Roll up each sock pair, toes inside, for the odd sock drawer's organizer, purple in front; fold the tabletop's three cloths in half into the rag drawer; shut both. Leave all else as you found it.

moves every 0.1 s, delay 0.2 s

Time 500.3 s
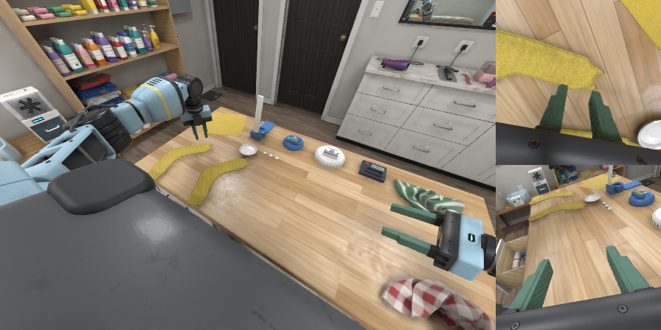C547 R581592296430534563567500574068e598612197 L451619401500600499594500533028e414562333 E532547

hold
hold
L502507500501501500500
L504514499501503500500
L505522498500504500500
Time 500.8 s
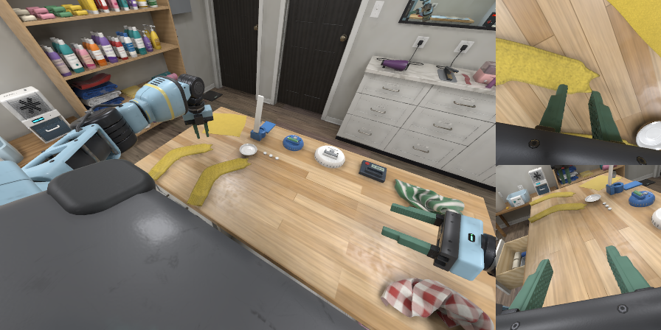C547 R581592296430534563567500574068e599612197 L451620403500600500595500531028e417562334 E532547

L506525498500504500500
L505523498500503500500
L503518499500502500500
L501513500
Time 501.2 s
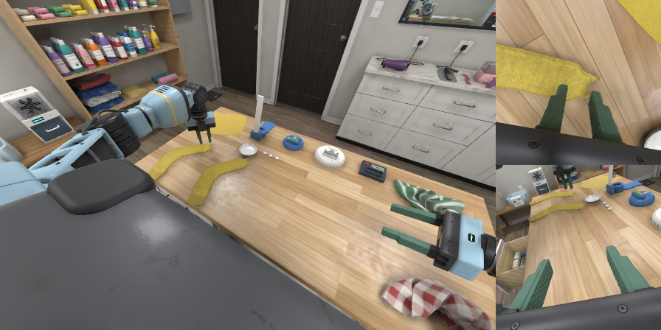C547 R581592296430534563567500574068e599612197 L453629402500600500597500525028e419566333 E532547

L500510500
L500507500
L500504500
L500502500500500500497
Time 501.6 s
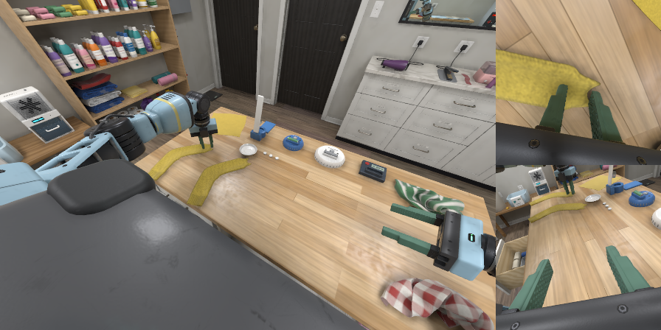C547 R581592296430534563567500574068e599612197 L454635402500600500597500524028e420568333 E532547

L500501500500500500490
L500501501500500500490
L500501501500500500493
L500501501
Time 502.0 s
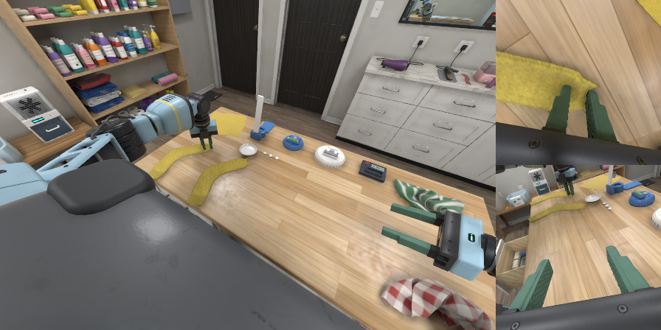C547 R581592296430534563567500574068e599612197 L454635402500600500597500524019e420568333 E532547

L500501502500500500496
hold
L499501502500500500495
hold
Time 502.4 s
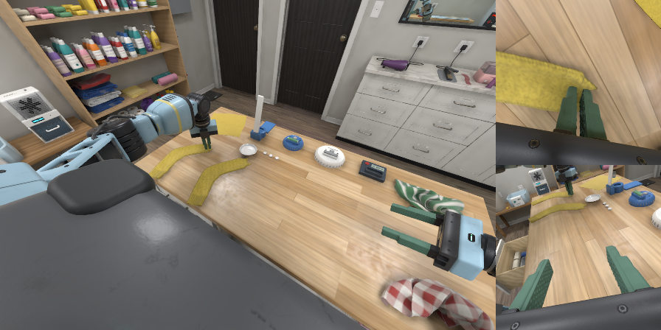C547 R581592296430534563567500574068e599612197 L454635402500600500597500524006e421568334 E532547

hold
L499501501
hold
L500501501
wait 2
L499497500
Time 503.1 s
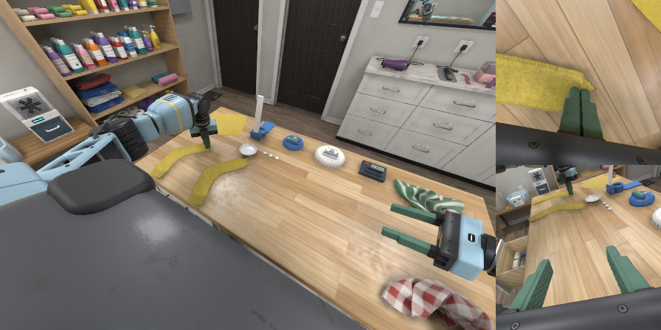C547 R581592296430534563567500574068e599612197 L454635403500600500597500524001e422568334 E532547

L497493500501499500500
L495487499e488491499
L494482498502498501500
L494478497502498501500
